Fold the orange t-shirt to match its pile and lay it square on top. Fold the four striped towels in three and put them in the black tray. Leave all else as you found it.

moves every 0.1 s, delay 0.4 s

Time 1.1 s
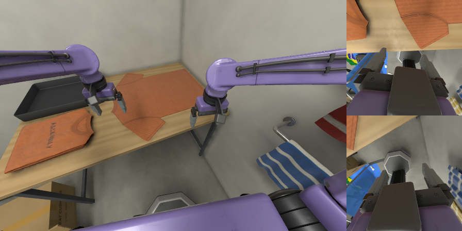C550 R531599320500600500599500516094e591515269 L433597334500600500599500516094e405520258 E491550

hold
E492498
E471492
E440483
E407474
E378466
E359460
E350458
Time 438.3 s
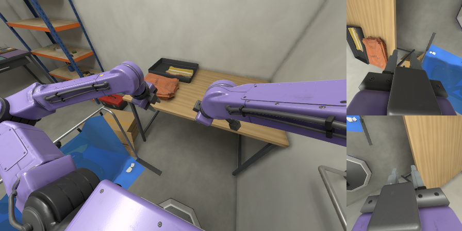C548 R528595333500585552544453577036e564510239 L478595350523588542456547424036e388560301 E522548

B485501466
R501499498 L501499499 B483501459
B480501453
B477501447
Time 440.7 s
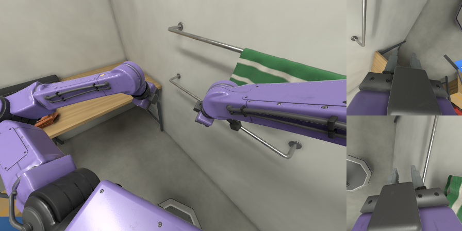C548 R528595333500585552544453577036e564509239 L479595349523588541456547423036e388560301 E522548

B483502458
B486502465
R499501502 L499501501 B488501472
B491501479
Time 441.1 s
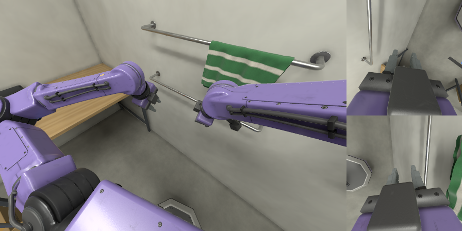C548 R528595332500585552544453577036e564509241 L479595350523588541456547423036e387560300 E522548

B494501486
L499500500 B498501492
R500500501
hold
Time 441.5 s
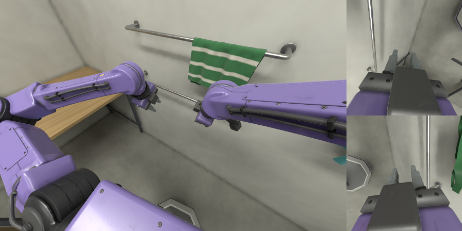C548 R528595333500585552544453577036e564509239 L478595349523588541456547423036e387560300 E522548

hold
hold
hold
hold
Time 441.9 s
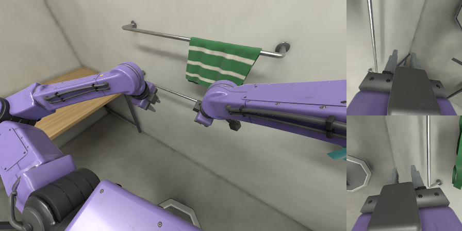C548 R528595332500586552544453577036e564509238 L478595349523588541456547423036e387560300 E522548

hold
B500500500
E486489
E461468
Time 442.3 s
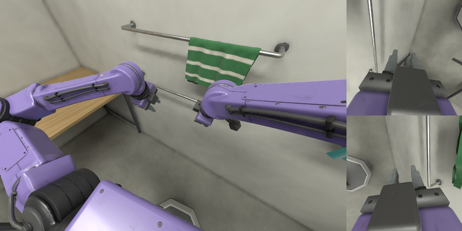C548 R528595333500585552544453577036e564509239 L478595349523588541456547423036e387560300 E522548

E433446
E419434
E428441
E454462
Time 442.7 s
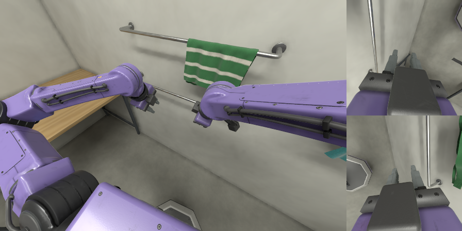C545 R522596333497586552540453579036e563510241 L472596348520588542460547421036e384561294 E519545

hold
hold
hold
hold
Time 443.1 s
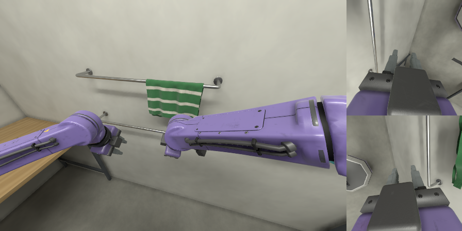C532 R493600334483586549516453587036e557515257 L440601334508588546484547413036e371566257 E503532

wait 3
R500499500 L500499500
Re503505499 Le501503500
Re505510498 Le501506501
Re507514498 Le502510501
Re508516497 Le502511501
